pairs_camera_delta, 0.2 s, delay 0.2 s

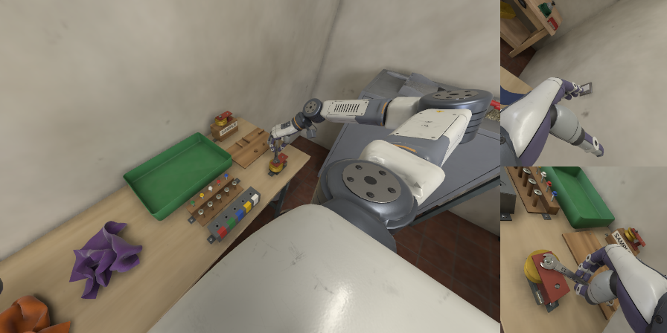R 118 -79 745, -7 63 78, -99 -13 2, 8, tips 15 35 124, 24 58 125, 6 58 125, -10 43 56, -22 42 51. L -633 113 -91, -85 -46 26, 52 -80 28, 96, tips 15 12 123, 21 -106 124, 4 -106 125, -13 -107 122, -28 -104 102. Base. Head -47 51. Camera 593, 0 -63 -77

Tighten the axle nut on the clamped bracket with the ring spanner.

R: position x=+4 y=+1 z=-1 rotation rx=+0.0 ry=+1.3 rz=+1.5 grip=-8 thumb thumb_x=+2 thumb_y=+15 thumb_z=-6 index index_x=-1 index_y=-8 index_z=-3 middle middle_x=-1 middle_y=-11 middle_z=-5 ring ring_x=+0 ring_y=+0 ring_z=+0 little little_x=+1 little_y=-1 little_z=+0 | L: position x=+1 y=+0 z=+0 | base forward=+0 left=+0 turn_left=+0.0
